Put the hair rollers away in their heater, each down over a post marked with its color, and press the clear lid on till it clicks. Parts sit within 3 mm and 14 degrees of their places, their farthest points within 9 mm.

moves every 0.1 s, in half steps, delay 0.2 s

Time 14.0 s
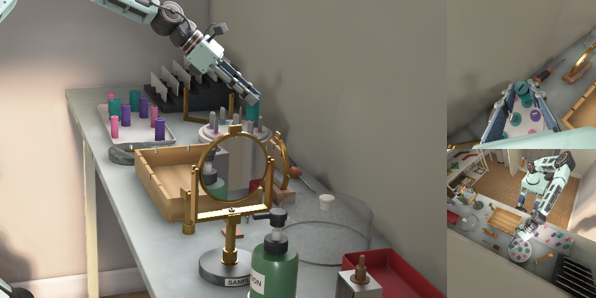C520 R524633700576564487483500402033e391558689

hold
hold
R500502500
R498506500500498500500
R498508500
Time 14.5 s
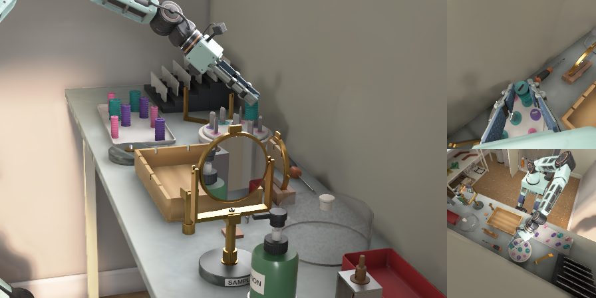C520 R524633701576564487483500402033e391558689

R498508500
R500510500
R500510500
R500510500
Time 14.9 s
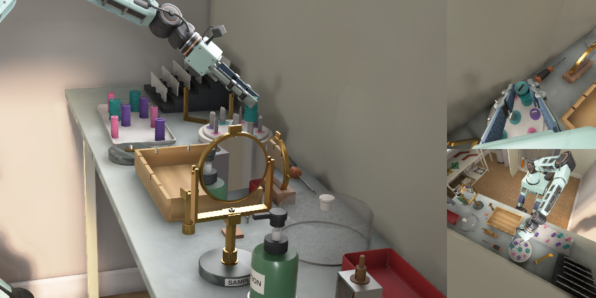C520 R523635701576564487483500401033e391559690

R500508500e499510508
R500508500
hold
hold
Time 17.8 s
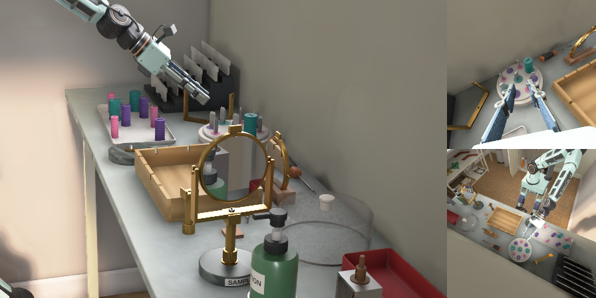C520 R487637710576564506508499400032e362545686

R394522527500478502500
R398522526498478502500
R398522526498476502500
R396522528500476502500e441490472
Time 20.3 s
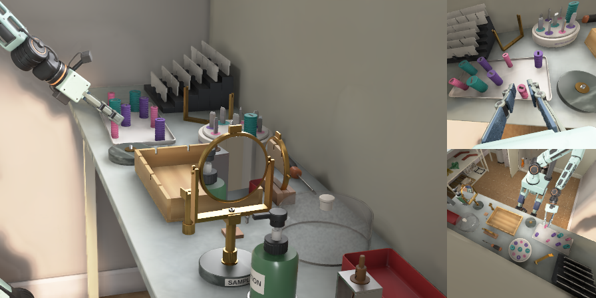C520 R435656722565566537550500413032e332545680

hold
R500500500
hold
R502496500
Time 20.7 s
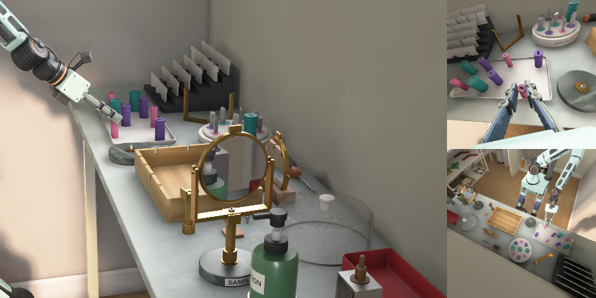C520 R435656722565566537549500413020e332545680

R502480500
R508460501
R530438501
R557422504500502500500
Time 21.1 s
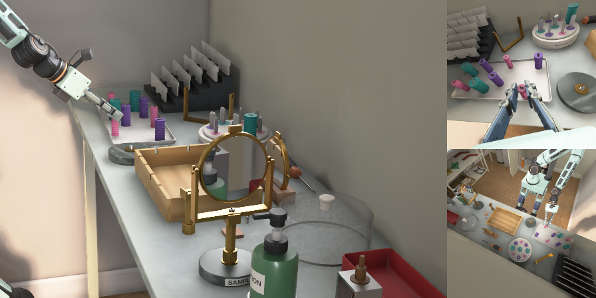C520 R436652722565566537549500413020e333542677

R579430506500504500500
R593446507500506498500
R605462506500506498500
R607474505500504500500
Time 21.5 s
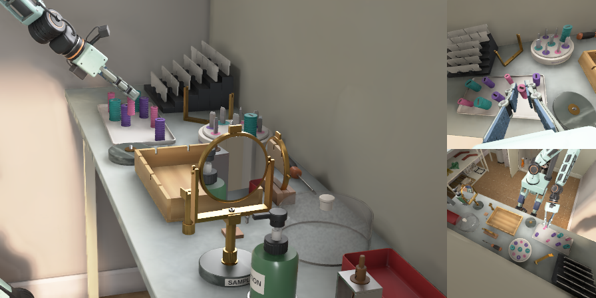C520 R451637724566566535547500412020e346533671

R609484507502504500500
R611488507502504500500
R609492507500504500500
R609492507500504500500
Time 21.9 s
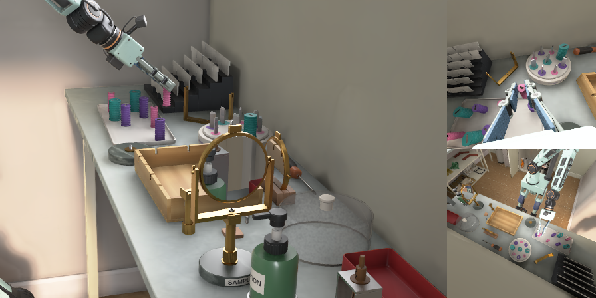C520 R478633726568566532543500410020e367532672

R611494507502506500500
R609494507502506500500
R601494506
R591496507500504500500e574532495
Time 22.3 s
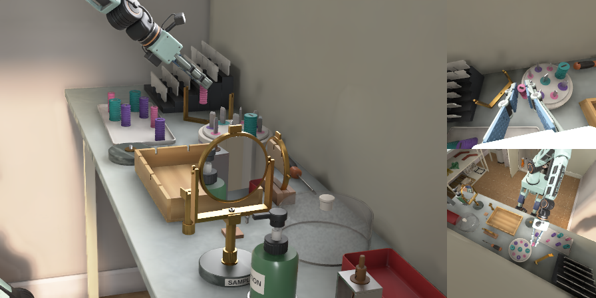C520 R502630727569566529539499408020e388536671

R575502507502504500500e555534505
R557508506502504500500e541532508
R534512503500504498500e525524510
R519512504e513516509
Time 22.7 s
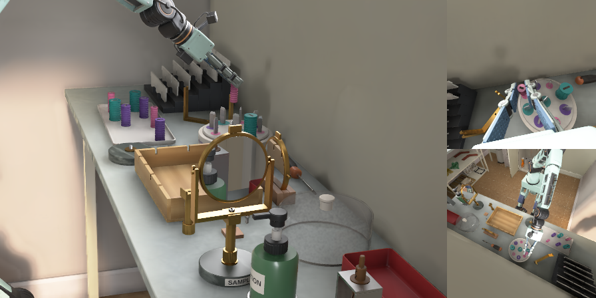C520 R516631728569567528537500407020e401543670

R506508503e503510508
hold
hold
hold
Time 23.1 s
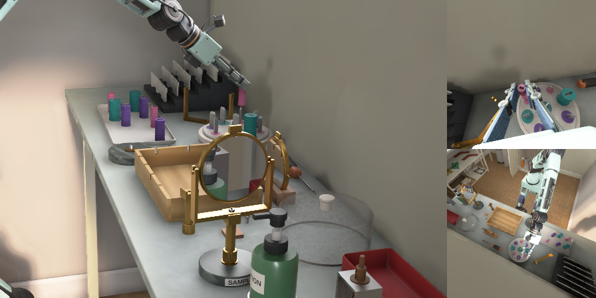C520 R519632729570566527536499407020e403545671

R500502500
R498506500
R498508498
R498510498500502500500
R500510500
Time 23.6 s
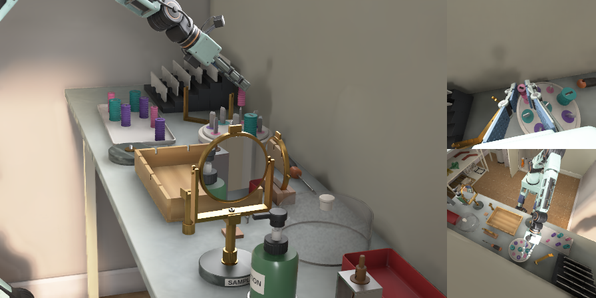C520 R519633729570566527536499407020e403545672

R500510502
R500508500
R498508500
R498508500
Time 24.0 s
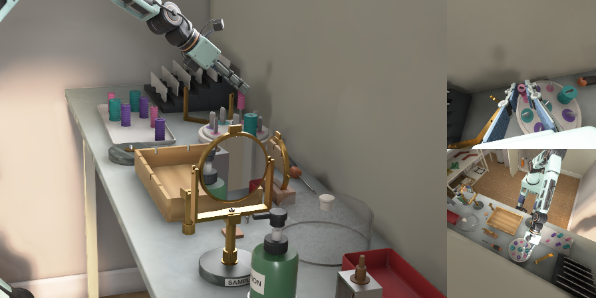C520 R519635729571566526535500406020e402547673

R500506500
hold
hold
hold
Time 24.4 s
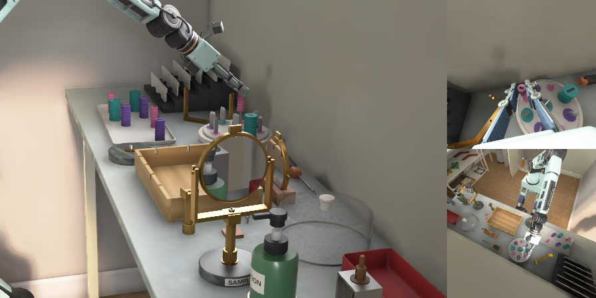C520 R518636729571566526535499406020e402547674

R500514500
R500528500
R500536500
R500530500
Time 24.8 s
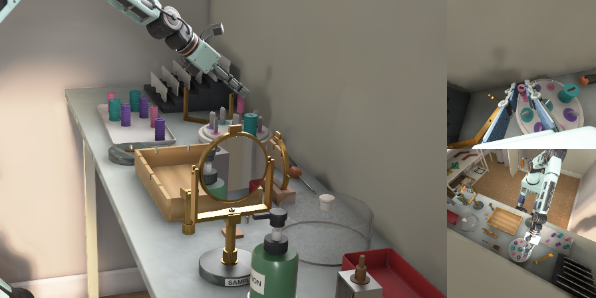C520 R518639729570566526535500406020e403549675

R500522500
R500516500500500500510
R500508500500500500507
hold
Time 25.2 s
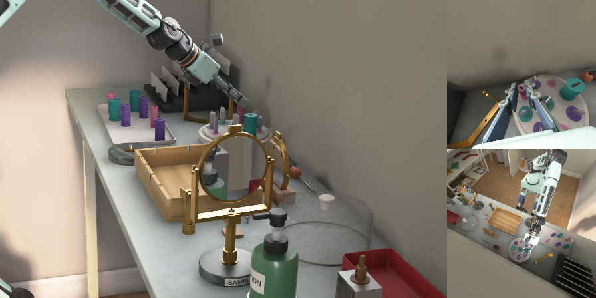C520 R519645729571566526535499406024e403552677

hold
R500496500
R498482500
R494462499
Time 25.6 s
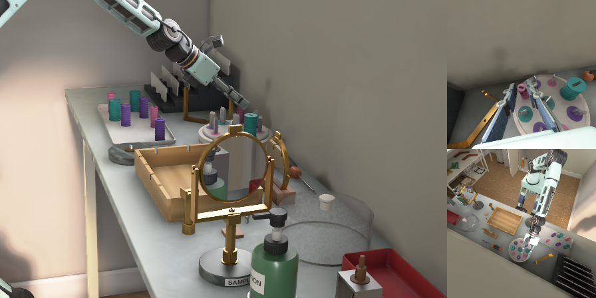C520 R519644729571566526535499406027e403552677

R480438496502498500500
R461426494500496500512
R435442490500494500500
R414472488500494500500
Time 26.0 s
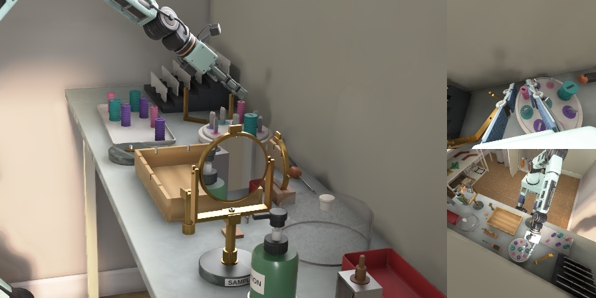C520 R512631728570565528537500407034e399543672

R406502485500494498500
R404520485500494498500
R406536485500492500500
R408542485500494500500
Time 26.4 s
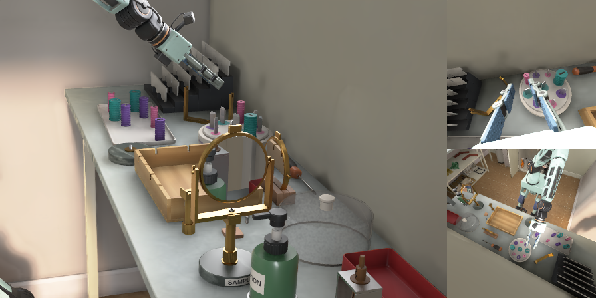C520 R495631725570565531541500409039e382535671

R412548485500494498500e434506525
R414550486500494498500e442508524
R428544485500494500500e452512521
R439538490500494500500e462512518
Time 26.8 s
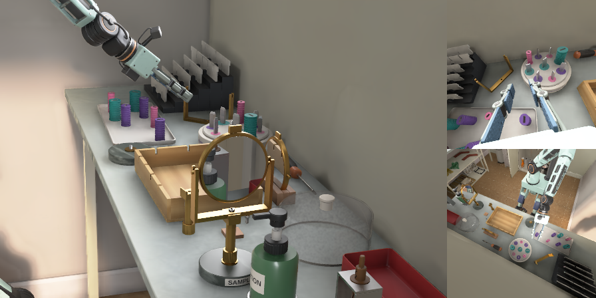C520 R475641721569564535546500411039e368536676

R457528494500494500500e475510513
R478516496e487506507
R490508499e496502502
hold
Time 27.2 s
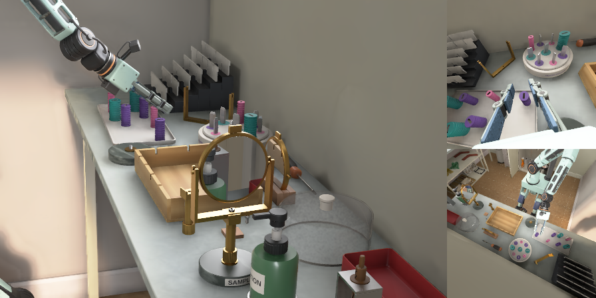C520 R465648719567563538549500413039e362538679

hold
R500500500
R500502500
R500514500
R500524500
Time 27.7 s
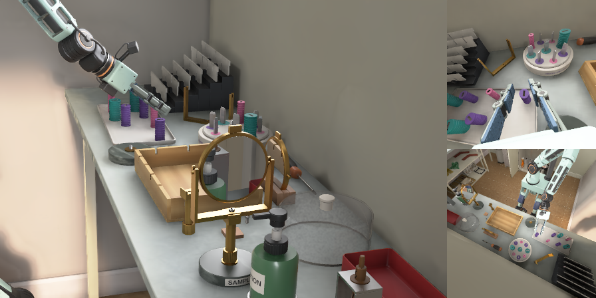C520 R465648719567564538549500413039e362538679

R498532500
R500534500
R500526500
R500516500
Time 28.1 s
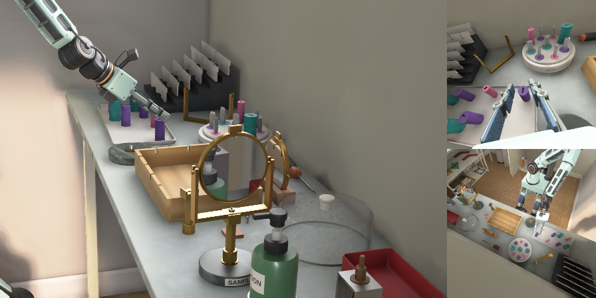C520 R465654719567564538549500413039e362543684

hold
R500502500
hold
R500500500500500500479
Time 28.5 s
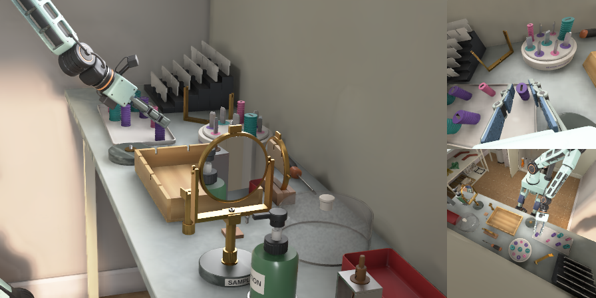C520 R465656719567564538549500413039e363544686

hold
hold
hold
hold
hold
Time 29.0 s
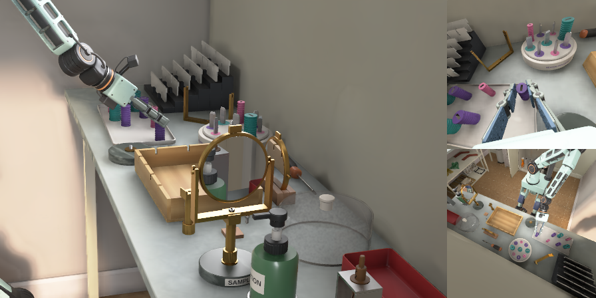C520 R465656719567564538549500413026e363544686

R500490500
R504472500
R516450500500498500500
R536430500500496500500
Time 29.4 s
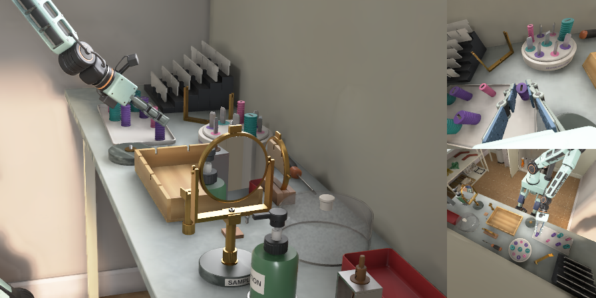C520 R465653719567563538549500413026e362542684

R558426500500492500500
R576434500500488500500
R589450501500486500500
R597458502502486500500
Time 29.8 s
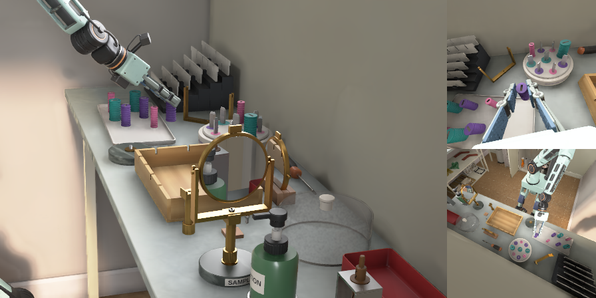C520 R477639720565564541554500416026e373532671

R597468502502488500500
R597476502502488500500
R597482500502486500500e594518450
R594486499500486500500e586526457
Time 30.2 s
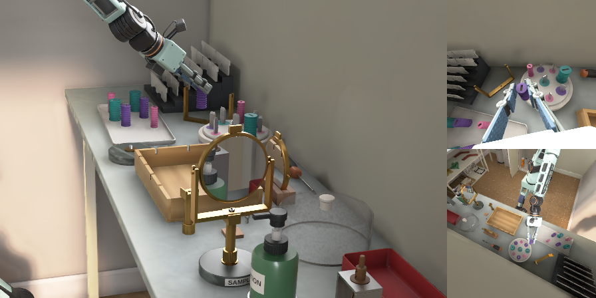C520 R498631721561563547562499421026e395531658

R591490501500488500500e574536477
R591492501502488500500e560544502
R583500502500488500500e554550515
R567510503500488500500e547548511
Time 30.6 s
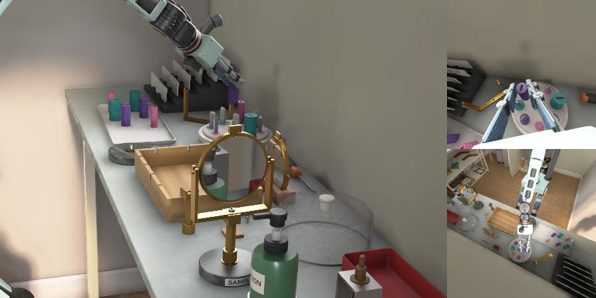C520 R518628721557563553569500427026e411538654

R546518501500488498500e543542506
R524520502502490498500
R510514501
R502508500500498500500
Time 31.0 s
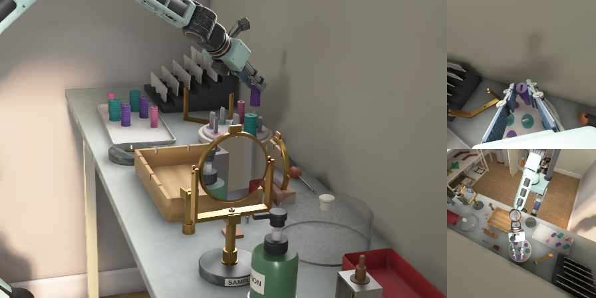C520 R529631721552563558575499434026e419547655

hold
hold
hold
R498504500
R498506498
